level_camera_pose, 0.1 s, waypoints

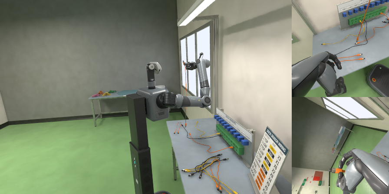R 351 102 1756, -94 -13 31, 23 40 88, 1, tips 16 33 107, 25 56 109, 6 45 64, -14 43 56. L 165 647 2030, -29 90 -32, -95 -32 -4, 12, tips 17 -26 107, 26 -66 109, 6 -44 75, -13 -41 67. Base. Camera 849, -2 22 98, 100 9 0
R588526689406487531523540588001t500500500i500500500m500500500r500500500 L541662757471590468405468496012t500500500i500500500m500500500r500500500 B500500500

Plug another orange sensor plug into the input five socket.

R588526689406487532524540588000t502505498i500495497r500499501 L541662758471590468405468496013t500501500r500500499
